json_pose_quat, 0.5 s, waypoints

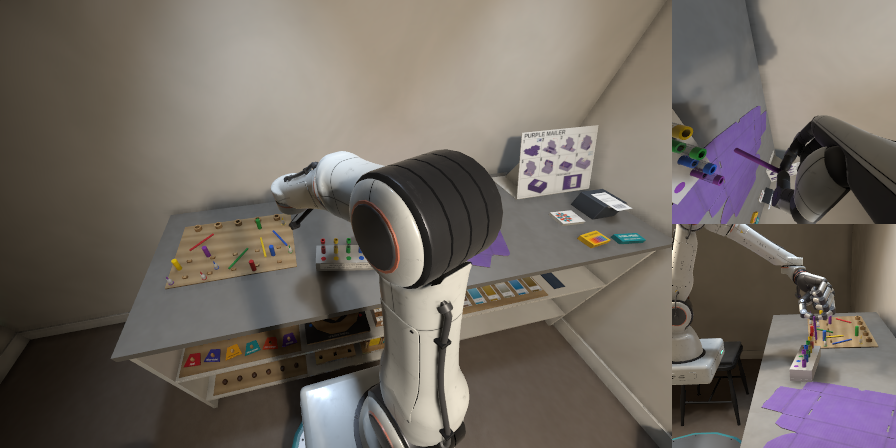R 573 -114 1023, -24 -82 -52, 96 -29 2, 0, tips 25 54 154, 27 77 156, 9 63 92, -14 60 82, -31 59 74. Base. Camera 22 137 1519, 70 -17 -69, -24 -97 0
{"arm": {"position": [0.573, -0.114, 1.023], "rotation": [0.300, 0.704, 0.512, -0.390], "gripper": 0.000, "thumb": [0.025, 0.054, 0.154], "index": [0.027, 0.077, 0.156], "middle": [0.009, 0.063, 0.092], "ring": [-0.014, 0.060, 0.082], "little": [-0.031, 0.059, 0.074]}, "base": [0.000, 0.000, 0.000]}

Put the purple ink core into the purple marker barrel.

{"arm": {"position": [0.541, -0.130, 1.028], "rotation": [0.365, 0.645, 0.443, -0.506], "thumb": [0.025, 0.056, 0.153], "index": [0.027, 0.074, 0.155], "ring": [-0.014, 0.059, 0.082], "little": [-0.030, 0.058, 0.074]}}
